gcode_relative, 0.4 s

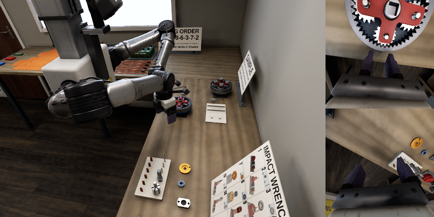R 446 -129 180, 0 0 -100, 71 -70 -1, 79. L 375 131 67, 17 0 -98, 0 -100 0, 33. Base. Camera 623 -770 727, -22 76 -61, 97 22 -8

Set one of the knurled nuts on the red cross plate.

T2 G91 G1 X-1.2 Y0.4 Z-10.1
